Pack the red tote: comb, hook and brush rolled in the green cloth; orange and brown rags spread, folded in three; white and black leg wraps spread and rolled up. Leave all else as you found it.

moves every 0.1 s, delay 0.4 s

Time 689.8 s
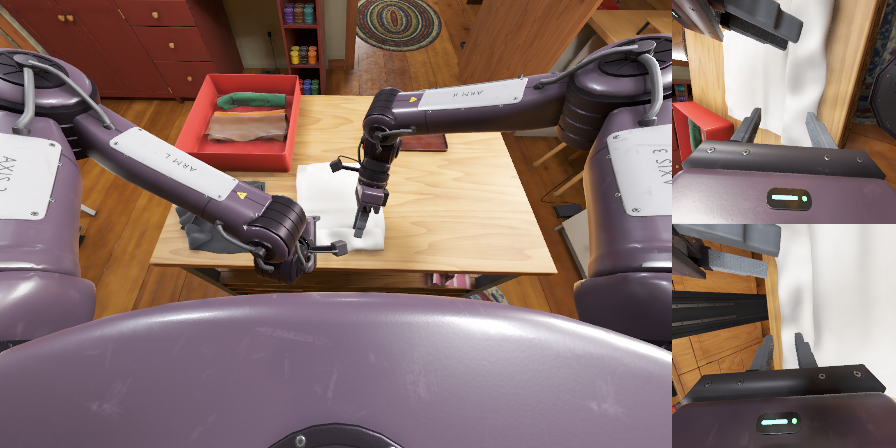C563 R511638318479583449501553585030e578544315 L485636316519578559499560420064e415548316 E500563

R503501499516500499500 L497503501493499500496
R503501499515500499503 L497503502493500501500
R503501499515500499500 L497503502494500501496
R503501499515500499500e510490493 L497503501494500501500
R503501499515500499500 L496502501494500501497
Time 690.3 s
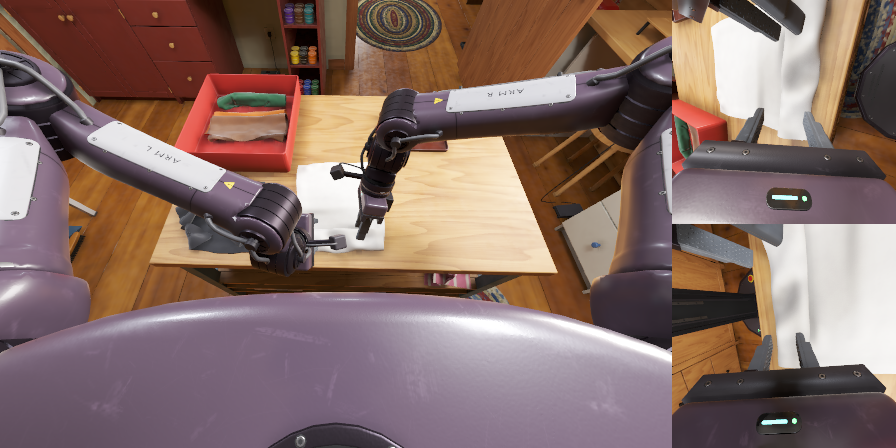C563 R512637317482596477502523597033e587540311 L484635314518585549499550413052e410546314 E500563

R503500498515500499503 L496502501494499501500
R503500499515500499500 L497502501494499501500
R503500499515500498500 L497503502494500501496
R503500499515500498500 L497503501494500501500
R503499499514500499500 L497502501495500500500
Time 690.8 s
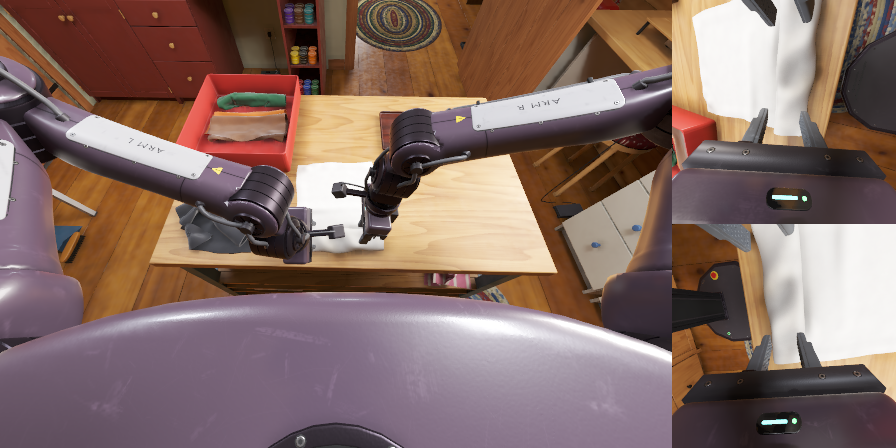C563 R514637316484599503502497600039e591538308 L482635314516590540498541409045e406545312 E500563

R502500500509500500500 L498502501497500500500
R501502501503500500503 L500502501
R500502501
R500502501
hold
